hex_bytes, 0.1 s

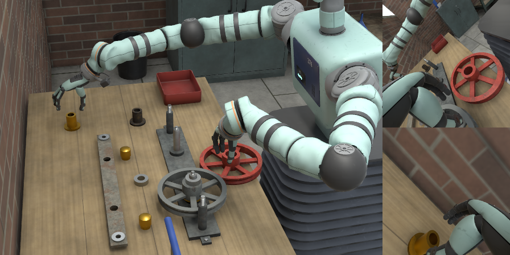R -375 894 1531, -15 99 -3, -97 -16 -18, 57, tips 13 5 104, 17 74 106, 4 74 105. L 91 847 1209, 0 100 0, 39 0 -92, 39, tips 13 -14 104, 18 -65 105, 3 -64 105. Base. Camera 970, 0 53 85, 100 0 0

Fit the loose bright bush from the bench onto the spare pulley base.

7F380880B8008008004B58008008008008008008008008007FB7F280180080080084D800800800800800800800800800800800800
